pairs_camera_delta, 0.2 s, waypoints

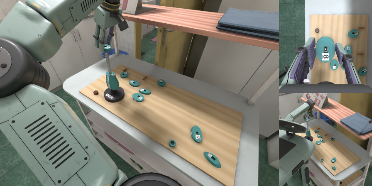R -149 -213 532, -33 50 80, 58 -56 59, 44. Base. Head 13 44. Camera 537, 0 -72 -69

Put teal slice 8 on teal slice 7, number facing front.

position x=-1 y=+8 z=+6 rotation rx=-0.3 ry=+0.0 rz=-0.1 grip=-6 | base forward=+0 left=+0 turn_left=+0.0
